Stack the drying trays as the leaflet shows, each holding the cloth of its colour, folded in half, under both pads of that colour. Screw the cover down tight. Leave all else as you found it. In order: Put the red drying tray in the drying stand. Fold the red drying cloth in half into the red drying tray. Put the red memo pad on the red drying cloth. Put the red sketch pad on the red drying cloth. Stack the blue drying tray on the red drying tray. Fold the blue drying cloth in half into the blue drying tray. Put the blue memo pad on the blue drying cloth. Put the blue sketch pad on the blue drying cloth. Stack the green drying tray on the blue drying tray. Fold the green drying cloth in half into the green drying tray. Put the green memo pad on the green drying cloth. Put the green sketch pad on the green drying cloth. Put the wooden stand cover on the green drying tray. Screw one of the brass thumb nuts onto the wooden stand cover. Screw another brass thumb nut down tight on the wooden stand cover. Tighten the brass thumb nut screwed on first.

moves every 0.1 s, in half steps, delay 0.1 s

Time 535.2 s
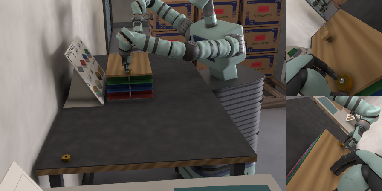C523 R490598667500600499486499401045t513511605i517568605m503568605e507552762 L477615601501600500527499404017t512481604i513439605m506463558e550589587

hold
hold
Lm500499501
Lm500499501
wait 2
L506496501500492500500
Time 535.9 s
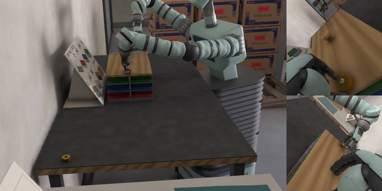C523 R490598667500600499486499401045t513511605i517568605m503568605e507552762 L477615601501600500527499404018t512482604i512439605m505463562e550589587

L508496501500474500500
L510498501500460500500
L510498499500454500500
L510496501500452502500
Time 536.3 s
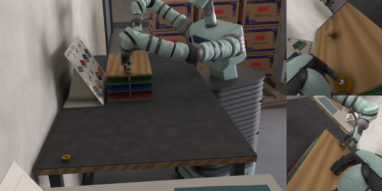C523 R490598667500600499486499401045t513511605i517568605m503568605e507552762 L477615601501600499548499412018t512482604i512439605m505463562e557591578

L508496503502446502500
L508498503502442500500
L508496501500440500500
L506496501500440500500
